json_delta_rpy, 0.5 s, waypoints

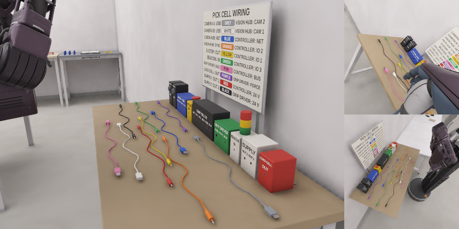R 200 186 291, 0 0 -100, 100 0 0, 61, tips 13 -11 103, 13 89 104, 5 37 63, -9 33 56, -18 32 50. Base. Camera -99 -901 417, 62 72 -30, 75 -66 -2

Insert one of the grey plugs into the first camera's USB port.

{"arm": {"position": {"x": 0.0, "y": -0.1, "z": -10.3}, "thumb": {"thumb_x": -0.2, "thumb_y": 0.3, "thumb_z": 0.1}, "index": {"index_x": 0.8, "index_y": 0.2, "index_z": 0.4}, "middle": {"middle_x": 0.0, "middle_y": 0.0, "middle_z": -0.1}, "ring": {"ring_x": 0.0, "ring_y": 0.0, "ring_z": 0.4}, "little": {"little_x": 0.2, "little_y": 0.0, "little_z": 0.0}}, "base": {"forward": 0.1, "left": 0.0, "turn_left": 0.0}}
